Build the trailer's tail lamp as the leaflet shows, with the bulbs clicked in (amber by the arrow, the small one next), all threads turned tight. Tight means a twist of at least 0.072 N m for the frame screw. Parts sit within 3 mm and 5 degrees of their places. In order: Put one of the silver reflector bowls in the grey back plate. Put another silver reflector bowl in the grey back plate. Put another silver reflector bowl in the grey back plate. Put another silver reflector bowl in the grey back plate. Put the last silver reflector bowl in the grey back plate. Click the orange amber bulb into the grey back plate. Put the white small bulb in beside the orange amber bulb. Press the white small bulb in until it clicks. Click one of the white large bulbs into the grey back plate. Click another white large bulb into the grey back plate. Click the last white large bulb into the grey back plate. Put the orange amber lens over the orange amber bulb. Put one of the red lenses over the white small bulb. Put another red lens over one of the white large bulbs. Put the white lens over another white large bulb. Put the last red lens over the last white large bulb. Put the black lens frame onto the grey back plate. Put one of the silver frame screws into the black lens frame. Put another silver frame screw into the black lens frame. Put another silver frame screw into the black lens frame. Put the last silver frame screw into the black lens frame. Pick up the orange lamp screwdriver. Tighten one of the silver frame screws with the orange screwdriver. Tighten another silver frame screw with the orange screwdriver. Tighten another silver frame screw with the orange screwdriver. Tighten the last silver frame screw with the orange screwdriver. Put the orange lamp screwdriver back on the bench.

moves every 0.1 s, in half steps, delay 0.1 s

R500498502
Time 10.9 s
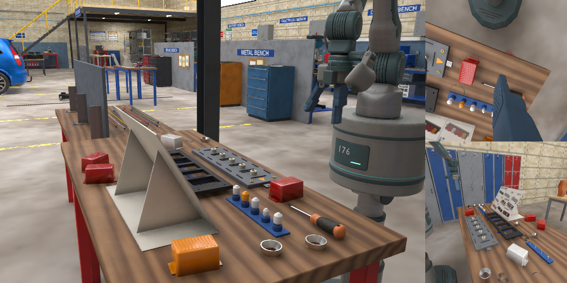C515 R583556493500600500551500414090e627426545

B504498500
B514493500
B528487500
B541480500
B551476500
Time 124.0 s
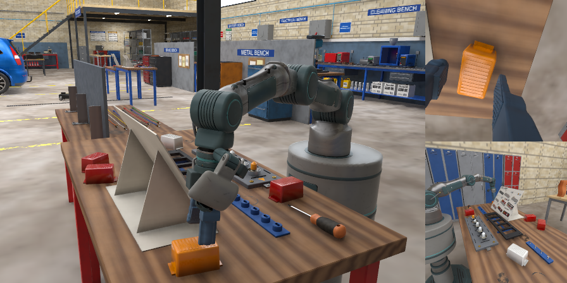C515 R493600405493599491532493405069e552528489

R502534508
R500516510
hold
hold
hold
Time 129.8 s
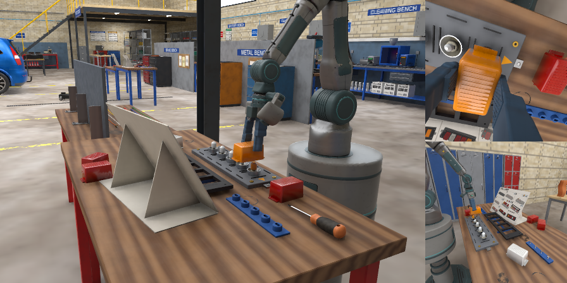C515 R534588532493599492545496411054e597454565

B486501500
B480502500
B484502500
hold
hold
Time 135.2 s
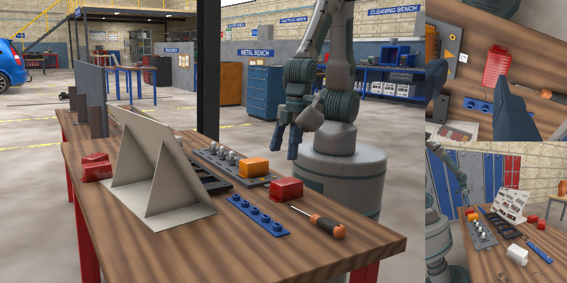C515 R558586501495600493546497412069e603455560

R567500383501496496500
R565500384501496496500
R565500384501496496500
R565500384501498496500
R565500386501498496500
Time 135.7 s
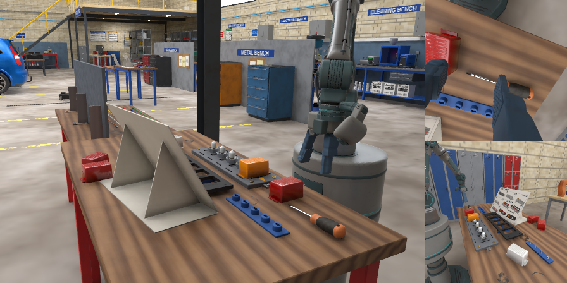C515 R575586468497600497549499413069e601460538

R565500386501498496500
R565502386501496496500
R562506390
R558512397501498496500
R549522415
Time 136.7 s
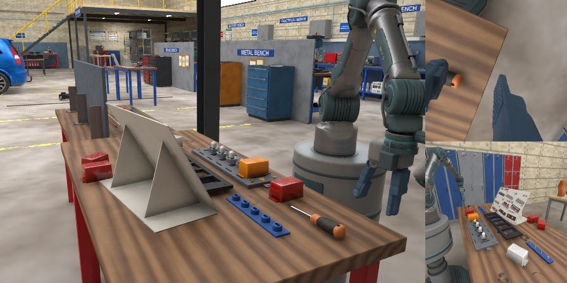C515 R596595430499600500551501414069e606476509

R500498502
hold
hold
hold
hold
R501496504
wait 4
B500494500
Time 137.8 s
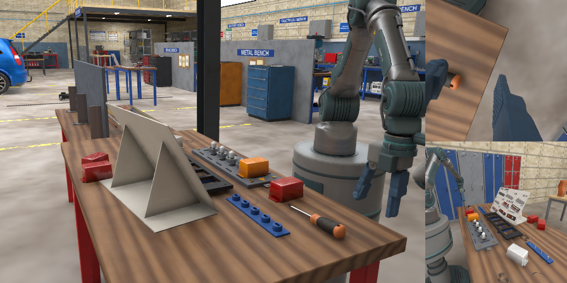C515 R596595430500600500551500414069e606477508

B500483500
B500470500
B500459500
B500449500
B500440500
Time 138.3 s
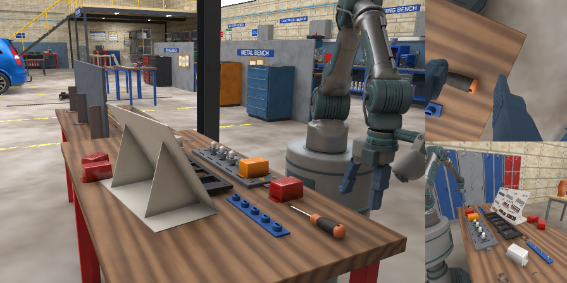C515 R588595444500600500551500414069e598476522

B500434500
B500431499
B500430499
B500431500
B500434500
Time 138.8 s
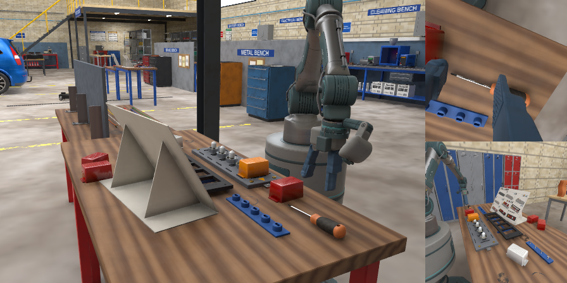C515 R572595470500600500551500414069e584477545

B500441500
B500449499
B500460500
B500471500
B500484500
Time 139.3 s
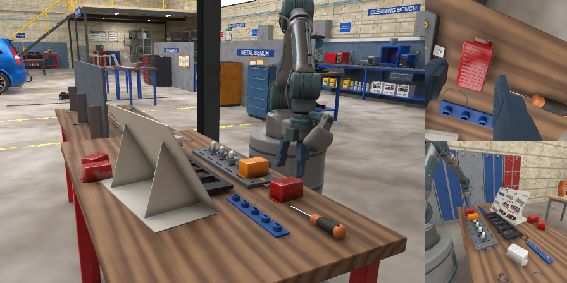C515 R558595494500600500551500414069e568477571

hold
hold
hold
hold
hold
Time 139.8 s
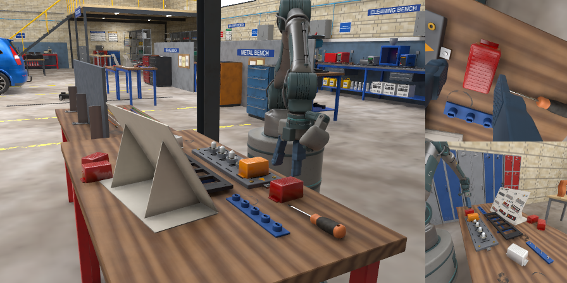C515 R557595495500600500551500414069e567477573

R502516502
R504536501
R504550501
R501546504
R499534506
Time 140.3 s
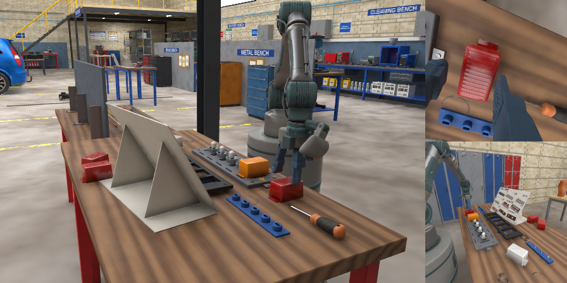C515 R558604495500600500551500414069e567480569

R498522509
hold
R499500504
hold
hold
hold
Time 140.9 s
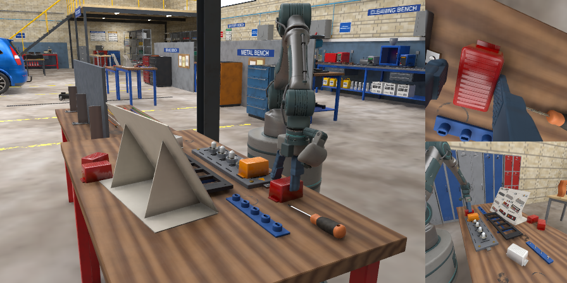C515 R557607495500600500551500414069e567481568

R500498502500500498478
hold
R501498504500500500500
hold
hold
R500496502
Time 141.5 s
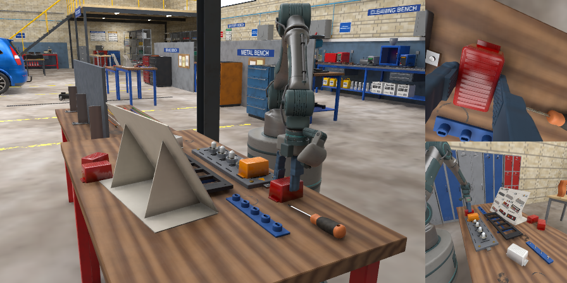C515 R557607496500600500551500414054e567481568

R500482502
R500456502500500500504
R496424509
R490396524
R475394552500502500500
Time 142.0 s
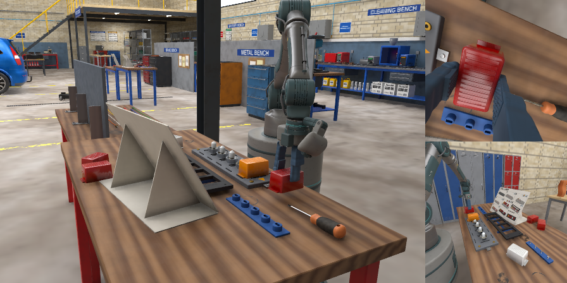C515 R557597496500600500551500414054e567478571

R457414586500504500500
R444446613502506500500
R438472624
R437490628502504502500
R435498629502504502500
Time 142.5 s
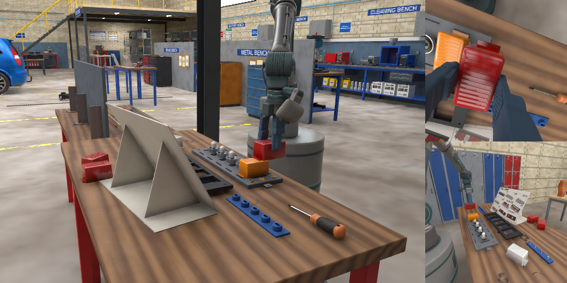C515 R545582520501600499548499412054e565464594

R435506629502504502500
R438514624502504502500
R449532604502504502500
R467552570
R482562536
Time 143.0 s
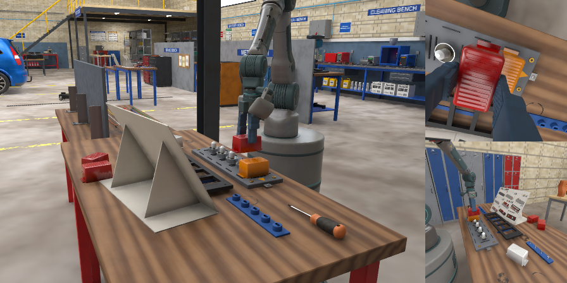C515 R530586548501600499545499411054e562458611

R493556516
R499536506
hold
hold
hold
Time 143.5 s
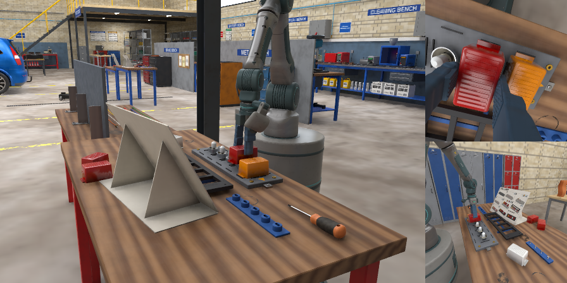C515 R529596551500600500545500411054e558460606

R500498502
hold
R498498500
R496500501498502500500
R496504503
R499508504
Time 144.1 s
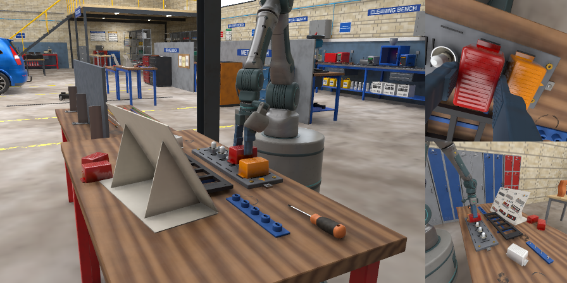C515 R528597551500600499544499410054e558460605

R501508504
R500508502
R500508502
R500510502
R500510502
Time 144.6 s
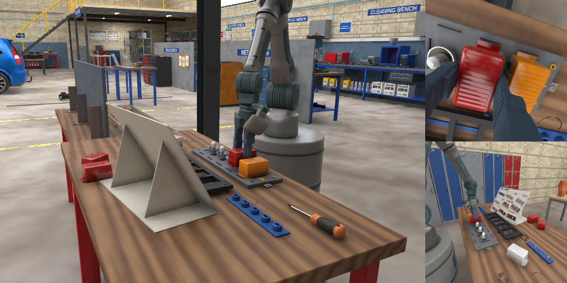C515 R528599551500600499544499410054e557461604

R500508502
R500508502
R501508504
R501510504
R500508502
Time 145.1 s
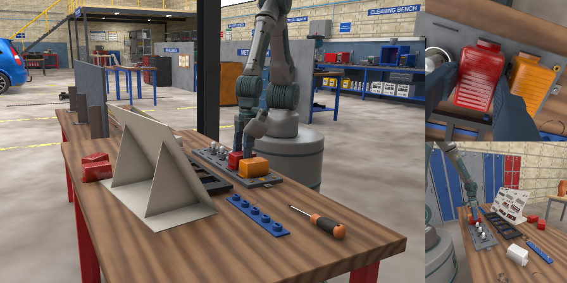C515 R528602551500600499544499410054e556462601

R500504502
R500498502
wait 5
R501498504500500500515
R501498504498500500500
hold
hold
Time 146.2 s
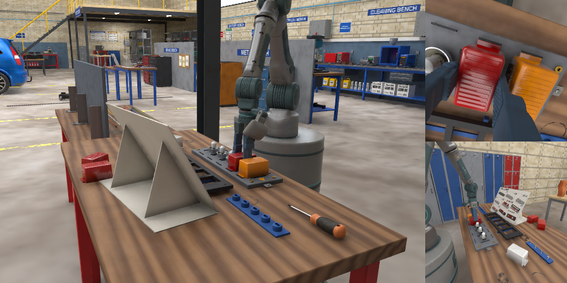C515 R528603551500600499544499410054e555462601

hold
R500484502
R502462500
R482440501
R455428509498500500500
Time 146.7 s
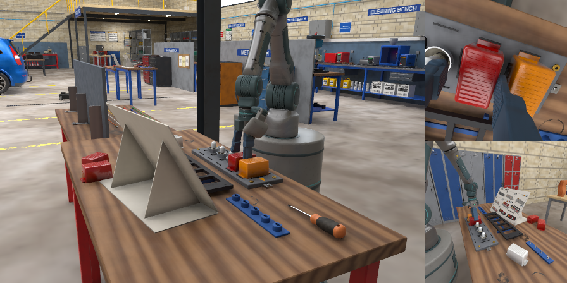C515 R528599551500600499544499410069e557460605

R418438516494500503500
R390462521491498506500
R374484522489498506500
R370494523489498506500
R370496523487498509500
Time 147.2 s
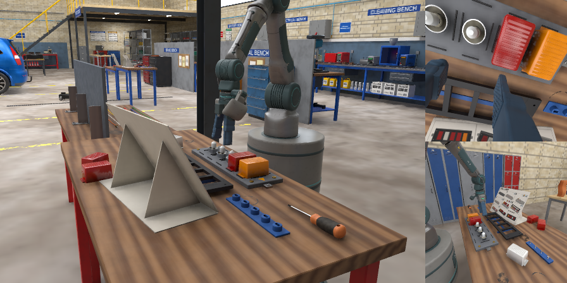C515 R507589554498600493545494411069e553459611

R370498525488500511500
R370498525486500511500
R370498523486498511500
R368500523488498511500
R370502523488500511500
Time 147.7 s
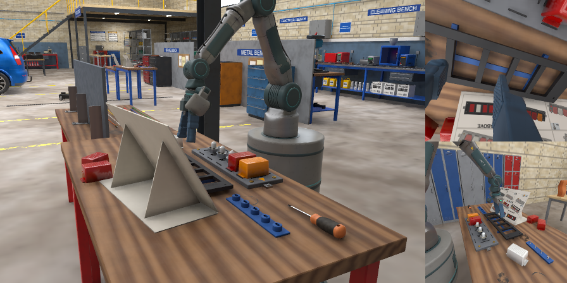C515 R471588560491598480547486413069e536464613

R370506521487500509500
R371512517487500509500
R383532506489498508500
R405556492491500508500
R437572482493500507500
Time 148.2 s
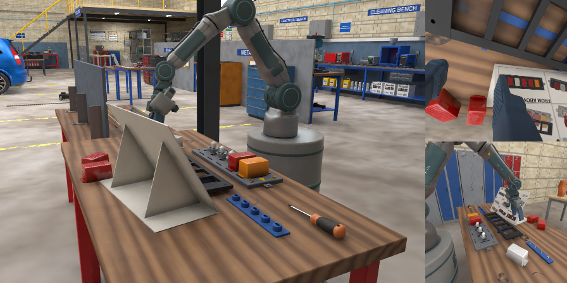C515 R440592563486594470549480415069e517476612

R468576480
R491564483
R502550487
R505530493
hold
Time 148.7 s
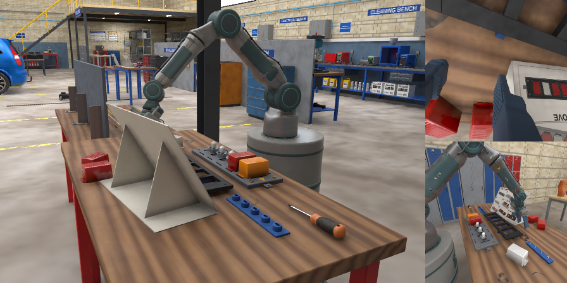C515 R433609560484593468550479416069e508484608

R502500500
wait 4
R502498500
R504498499
hold
hold
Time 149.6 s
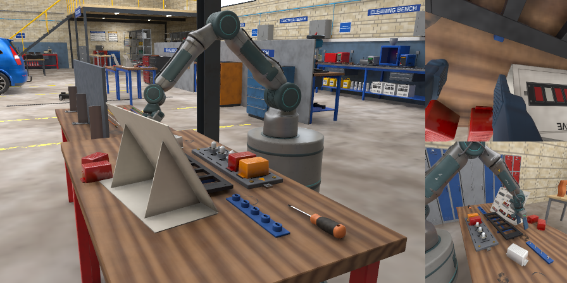C515 R433610559483593468549480416069e508484608

hold
R505498495
R510498488
R515498481
R516498479
R520496476
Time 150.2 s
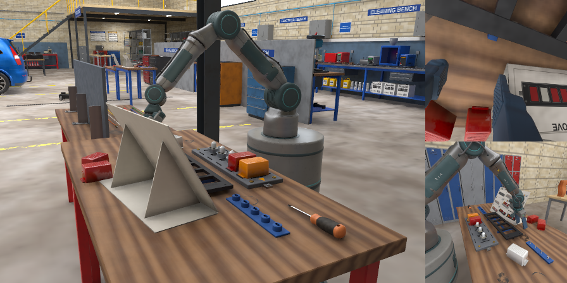C515 R435610556483593468549480415069e509484606

R521496473
R523496471
R523498469
R521498470
R521496472
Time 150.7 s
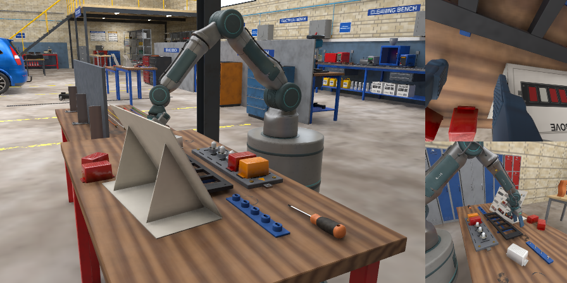C515 R440610550483593468549480415069e511484603

R521496472
R521496472
R519498474
R518498476
R516496479
